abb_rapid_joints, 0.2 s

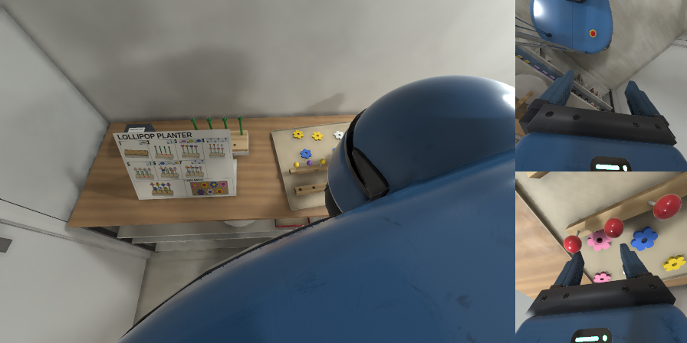R joints 74 33 62 4 -90 -36, 257 -762 70, 10 -8 -99, 61 79 0, 67. L joints 0 -52 143 0 -92 0, 137 215 74, 0 0 -100, 0 100 0, 94. Torso joints 715. Base. Camera 84 -38 824, 41 -29 -87, -58 -82 0
T_ROB_R: MoveAbsJ [73.8,33.4,62.3,4.4,-89.6,-35.9], vmax, fine, tool0;
T_ROB_R: g_MoveTo 66.9;
T_ROB_L: MoveAbsJ [-0.4,-51.6,143.2,0.1,-91.8,0.3], vmax, fine, tool0;
T_ROB_L: g_MoveTo 94.0;
Set_torso [715.1];
Set_base [0.0,0.0,0.0];

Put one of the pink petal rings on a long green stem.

T_ROB_R: MoveAbsJ [74.1,33.6,59.5,4.7,-87.2,-39.3], vmax, fine, tool0;
T_ROB_L: MoveAbsJ [-0.3,-51.6,143.2,0.1,-91.8,0.3], vmax, fine, tool0;
